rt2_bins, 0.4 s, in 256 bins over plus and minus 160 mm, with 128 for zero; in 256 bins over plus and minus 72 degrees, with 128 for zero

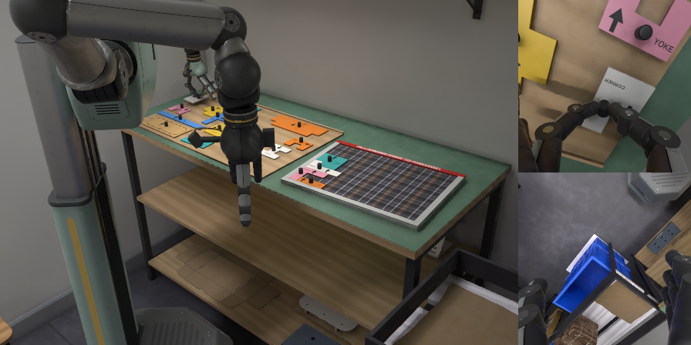R 382 -498 340, 0 0 -100, 0 100 0, 126, tips 0 -75 145, 23 74 147, 0 74 147, -23 74 147. L 146 836 50, 0 0 -100, -91 42 0, 7, tips 0 12 144, 23 -92 137, 0 -12 146, -23 -93 137. Base. Camera 425 -1391 873, -2 88 -48, 100 -1 -5

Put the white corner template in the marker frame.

0 128 128 128 128 128 128 0 128 128 128 128 128 128 128 128 128 128 128 128 128 128 150 128 128 128 255 128 128 128 128 134 132 128 128 128 128 133 131 128 128 128
